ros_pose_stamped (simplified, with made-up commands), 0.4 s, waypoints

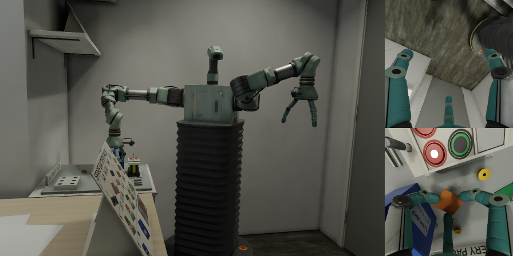R 389 -391 56, 0 0 -100, 97 -24 0, 45, tips 0 -28 134, 29 14 135, -29 14 135. L 330 500 334, 0 0 -100, 0 -100 0, 142, tips 0 82 147, 71 -41 147, -71 -41 147. Base. Camera 1740 537 470, -93 -35 -13, -36 93 3
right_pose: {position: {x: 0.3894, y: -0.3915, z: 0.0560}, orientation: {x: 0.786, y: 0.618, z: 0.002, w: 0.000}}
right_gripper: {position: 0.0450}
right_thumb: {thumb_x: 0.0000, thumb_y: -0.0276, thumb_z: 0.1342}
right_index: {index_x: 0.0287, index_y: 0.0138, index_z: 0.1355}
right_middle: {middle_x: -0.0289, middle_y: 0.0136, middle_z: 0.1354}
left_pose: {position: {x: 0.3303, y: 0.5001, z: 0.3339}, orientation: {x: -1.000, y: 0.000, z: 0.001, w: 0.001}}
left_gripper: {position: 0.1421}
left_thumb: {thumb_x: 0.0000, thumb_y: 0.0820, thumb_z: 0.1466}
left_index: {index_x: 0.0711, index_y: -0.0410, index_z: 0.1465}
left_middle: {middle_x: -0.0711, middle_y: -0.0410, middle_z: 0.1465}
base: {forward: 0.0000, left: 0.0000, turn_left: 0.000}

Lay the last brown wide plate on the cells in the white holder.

right_pose: {position: {x: 0.3678, y: -0.3315, z: 0.1220}, orientation: {x: 0.910, y: 0.412, z: -0.009, w: -0.040}}
right_gripper: {position: 0.0302}
right_thumb: {thumb_x: 0.0000, thumb_y: -0.0278, thumb_z: 0.1340}
right_index: {index_x: 0.0212, index_y: 0.0125, index_z: 0.1333}
right_middle: {middle_x: -0.0214, middle_y: 0.0125, middle_z: 0.1333}
left_pose: {position: {x: 0.3300, y: 0.5004, z: 0.3338}, orientation: {x: -1.000, y: 0.000, z: 0.001, w: 0.001}}
base: {forward: 0.0002, left: 0.0001, turn_left: 0.000}
